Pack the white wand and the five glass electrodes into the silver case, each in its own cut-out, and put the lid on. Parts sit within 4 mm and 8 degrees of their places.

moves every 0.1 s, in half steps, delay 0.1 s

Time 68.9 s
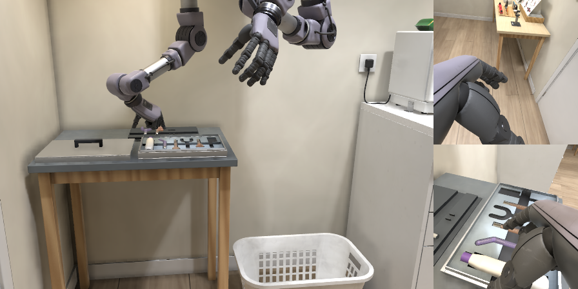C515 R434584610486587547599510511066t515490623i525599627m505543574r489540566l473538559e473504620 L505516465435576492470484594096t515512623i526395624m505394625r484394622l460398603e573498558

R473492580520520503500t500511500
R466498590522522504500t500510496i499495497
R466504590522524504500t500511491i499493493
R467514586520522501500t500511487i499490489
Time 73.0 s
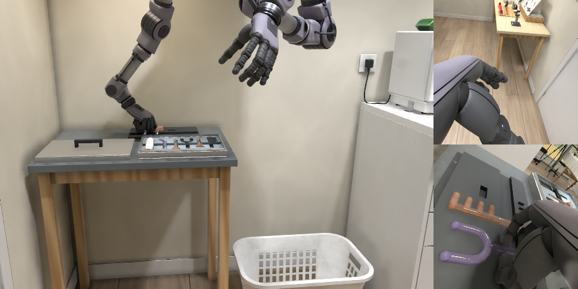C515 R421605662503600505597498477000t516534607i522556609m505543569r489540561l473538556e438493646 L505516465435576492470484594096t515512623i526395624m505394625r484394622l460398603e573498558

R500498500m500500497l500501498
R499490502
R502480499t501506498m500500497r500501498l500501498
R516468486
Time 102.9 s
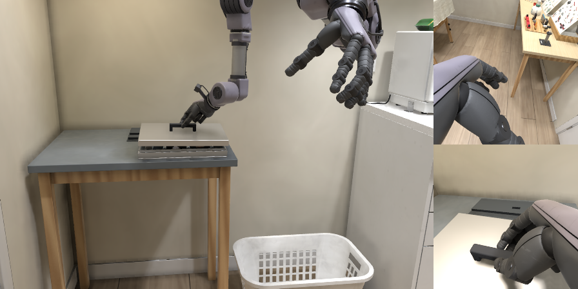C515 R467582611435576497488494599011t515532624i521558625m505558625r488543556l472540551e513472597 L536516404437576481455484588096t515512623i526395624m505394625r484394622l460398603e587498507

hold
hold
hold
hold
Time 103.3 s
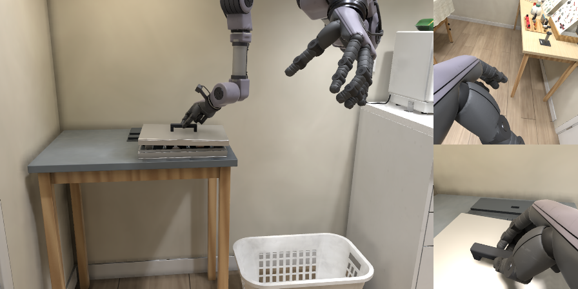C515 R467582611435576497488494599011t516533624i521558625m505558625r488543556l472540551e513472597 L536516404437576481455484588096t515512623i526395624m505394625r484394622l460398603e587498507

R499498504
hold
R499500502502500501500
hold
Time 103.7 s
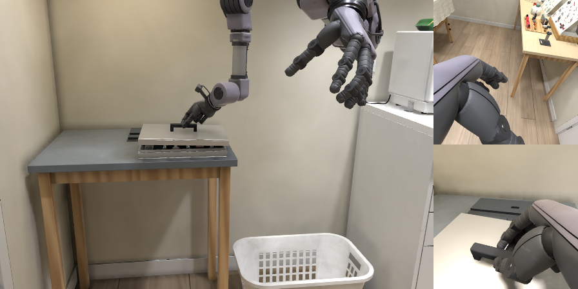C515 R467582611435576497488494599011t516533624i521558625m505558625r488543556l472540551e513472597 L536516404437576481455484588096t515512623i526395624m505394625r484394622l460398603e587498507

hold
R500508500504498501500
R501516498510496503500
R496514501
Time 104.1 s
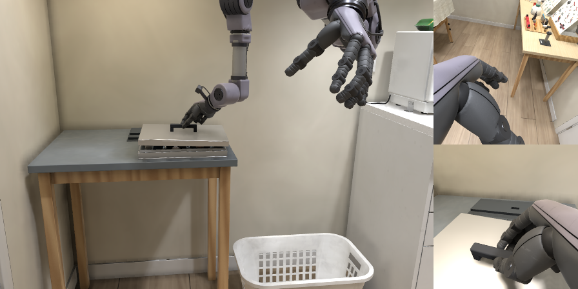C515 R467583611435576498487492599011t516533624i521558625m505558625r488543556l472540551e512474596 L536516404437576481455484588096t515512623i526395624m505394625r484394622l460398603e587498507

R490508506
R491508510497500497500
R494512507493500494500
R498512506491500494500t502519493
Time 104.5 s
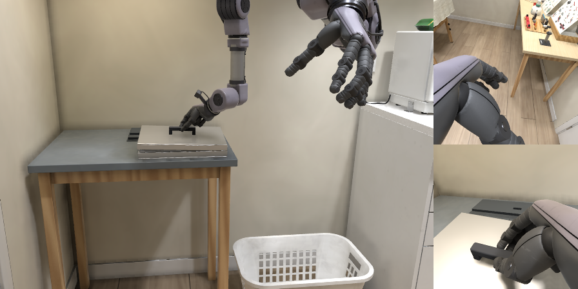C515 R466586612435576499486490599011t516533624i521558625m505558625r488543556l472540551e510477595 L536516404437576481455484588096t515512623i526395624m505394625r484394622l460398603e587498507

R499512504491500494500
hold
R500502500
hold
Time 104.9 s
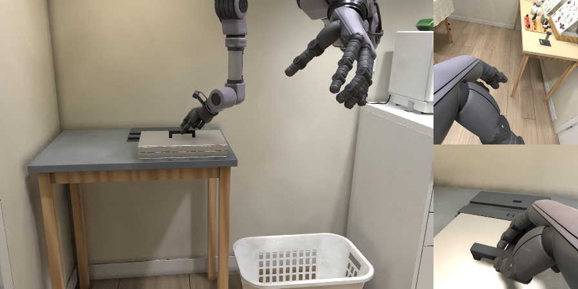C515 R465588613438578495486496599011t516533623i521558625m505558625r488543556l472540551e509477596 L536516404437576481455484588096t515512623i526395624m505394625r484394622l460398603e587498507

hold
Rt501514496i499492498m500493497
Rt500505499i500497499m500498499
Rt500499500i500501500m500501500
hold
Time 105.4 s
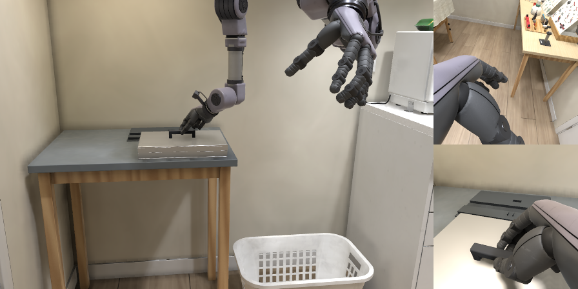C515 R465588613438578495486496599012t515532624i521559625m505559625r488543556l472540551e508477596 L536516404437576481455484588096t515512623i526395624m505394625r484394622l460398603e587498507

Ri500501500m500501500
Rt501500500i500501500m500501500
Rt500498500i500503500m500503500
Rt500494500i501507500m500508500r500499503l500499502
Rt500493500r500499505l500499504
Rt500496500r500499505l500499505
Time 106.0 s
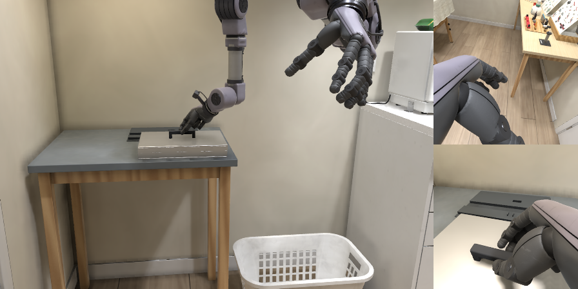C515 R465588613438578495486495599020t515528624i522563625m505563625r488543556l472540551e509477596 L536516404437576481455484588096t515512623i526395624m505394625r484394622l460398603e587498507

R498498499t500500501i500502500r500499506l500499505
R495488495t500502500r500499505l500499504
R491476487t499500500i500502500m500502500r500499504l500499504
R477462469497500503500t500495500i501506500m500505500r500499502
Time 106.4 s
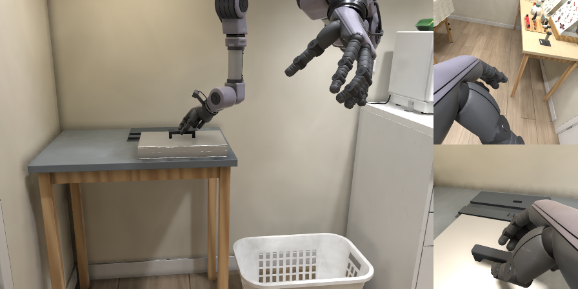C515 R465587612438578495486496599028t515525625i522568625m505568625r489541564l473538557e509476597 L536516404437576481455484588096t515512623i526395624m505394625r484394622l460398603e587498507

R464454449492500506500t500491500i501509500m500509500
R454456438484500512500t500492500i501508500m500508500
R453464436476500519500
R453468436471500523500
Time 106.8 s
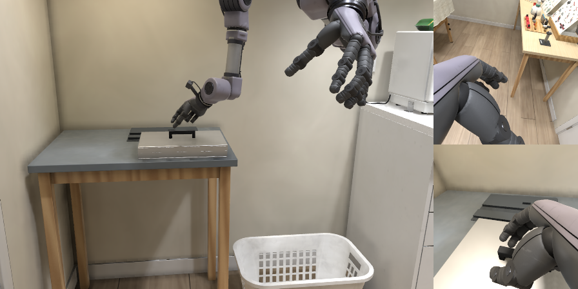C515 R458578602435575490486501599043t515518624i523576625m505576625r489540566l473538560e512470600 L536516404437575481455484588096t515512623i526395624m505394625r484394622l460398603e587498507

R454472438471500523500
R452474438472498521500
R453476436474498522500
R450474431472500521500
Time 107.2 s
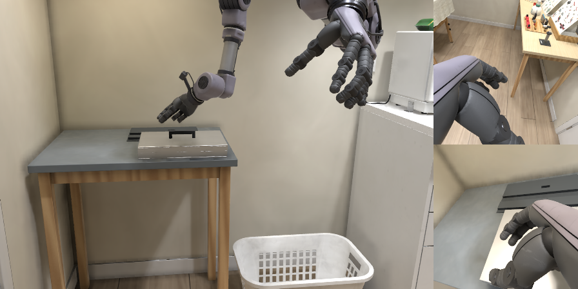C515 R448571588424560476485519597046t515516624i523578625m505578625r489540566l473538560e511470601 L536516404437576481455484588096t515512623i526395624m505394625r484394622l460398603e587498507

R449474428472500521500
R445474426474500520500
R445474426476498519500
R444474423479498517500
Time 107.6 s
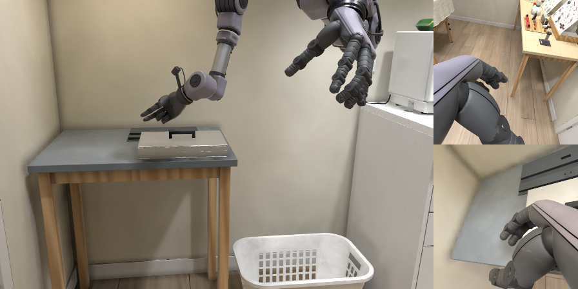C515 R436565572416542466481536591046t515516624i523578625m505578625r489540566l473538560e508474599 L536516404437576481455484588096t515512623i526395624m505394625r484394622l460398603e587498507

R443474425481500516500
R444472423484500512500
R444472423487500509500
R444474423490500508500
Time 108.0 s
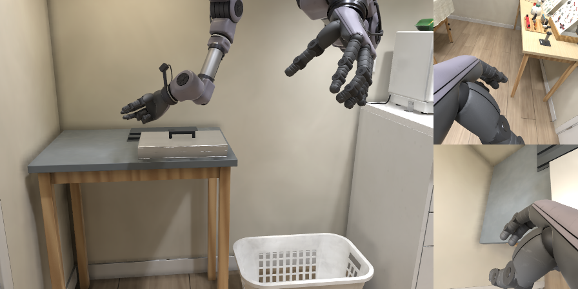C515 R424559555412527461476546585046t515516624i523578625m505578625r489540566l473538560e504480595 L536516404437576481455484588096t515512623i526395624m505394625r484394622l460398603e587498507

R445474426492500506500
R459478444
R473486462
R488494482
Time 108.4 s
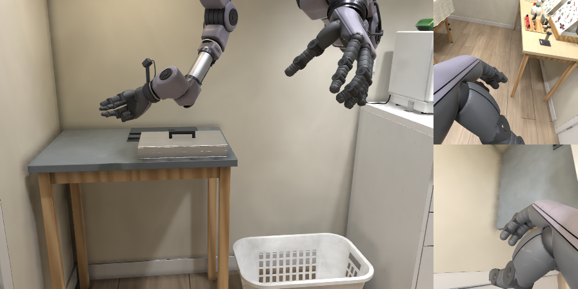C515 R412553540411520459474550583046t515516624i523578625m505578625r489540566l473538560e500487588 L536516404437575481455484588096t515512623i526395624m505394625r484394622l460398603e587498507

hold
hold
hold
hold
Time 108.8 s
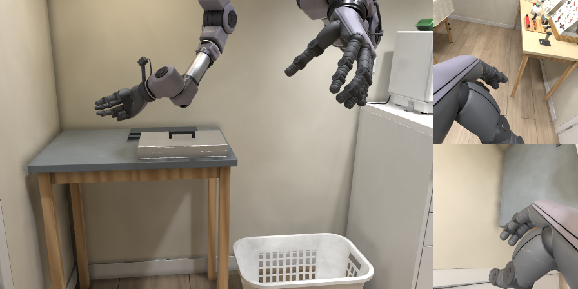C515 R411552538411521459474550583046t515516624i523578625m505578625r489540566l473538560e499488587 L536516404437576481455484588096t515512623i526395624m505394625r484394622l460398603e587498507

hold
hold
hold
hold
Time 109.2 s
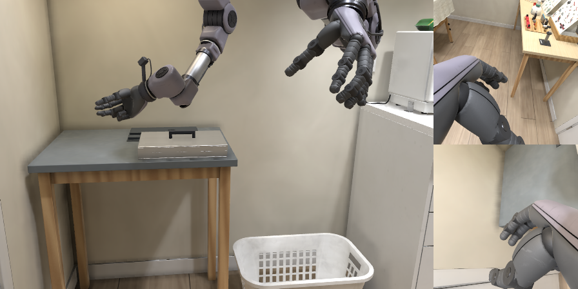C515 R411552538411521459474550583046t515516624i523578625m505578625r489540566l473538560e499488587 L536516404437576481455484588096t515512623i526395624m505394625r484394622l460398603e587498507

hold
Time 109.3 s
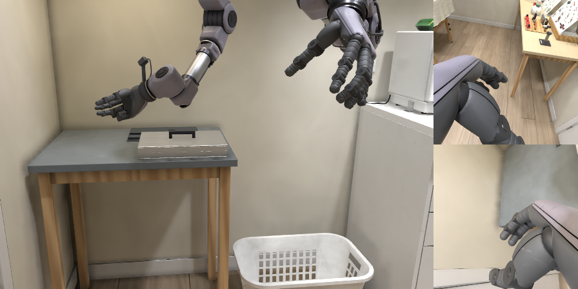C515 R411552538411521459474550583046t515516624i523578625m505578625r489540566l473538560e499488587 L536516404437576481455484588096t515512623i526395624m505394625r484394622l460398603e587498507

hold
hold
hold
hold
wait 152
done
